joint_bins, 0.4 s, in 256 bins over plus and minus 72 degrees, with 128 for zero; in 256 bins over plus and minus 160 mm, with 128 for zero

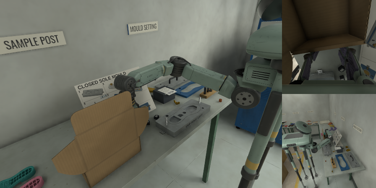R joints -13 108 -90 86 -72 92 18, 523 474 61, 0 0 -100, 99 -14 0, 60. Torso joints 560. Base. Camera 29 760 531, 72 -53 -44, -62 -78 -9

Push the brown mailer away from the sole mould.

126 128 128 126 128 128 128 127 128 128 128 128
